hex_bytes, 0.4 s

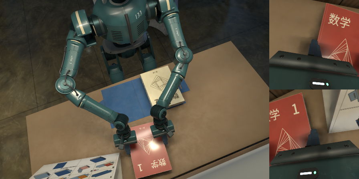R -128 1039 170, 7 86 -51, -98 -4 -19, 0. L 68 1039 217, 16 86 -48, -96 4 -26, 0. Base. Camera 1878, -8 89 46, 100 9 0

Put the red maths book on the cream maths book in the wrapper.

79C58F57E81780D7D1FF877F58956D8228017BDFED800800800
